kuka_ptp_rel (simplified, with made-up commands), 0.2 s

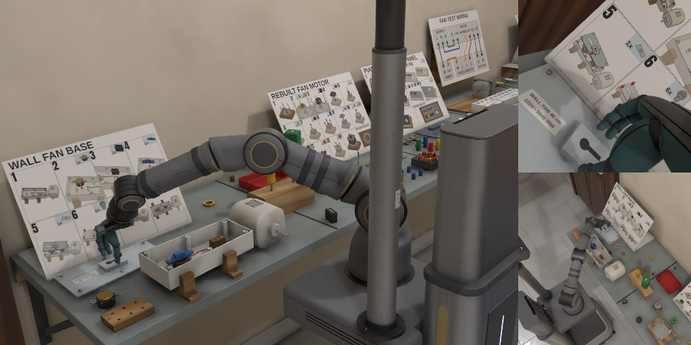R joints -36 57 12 56 -47 46 66, 568 371 40, 0 1 -100, 100 1 0, 44, tips 13 11 105, 18 68 106, 3 67 105. Torso joints 458. Base. Camera -585 907 703, 70 -62 -36, -68 -73 -5

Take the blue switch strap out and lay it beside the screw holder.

PTP_REL {A1 -0.38, A2 -8.06, A3 -0.15, A4 8.92, A5 0.28, A6 -0.02, A7 2.07}
GRIP(34.8)
SET_thumb({thumb_x 0.1, thumb_y 0.4, thumb_z 0.1})
SET_index({index_x 0.0, index_y 1.9, index_z 0.0})
SET_middle({middle_x 0.0, middle_y 2.7, middle_z 0.0})
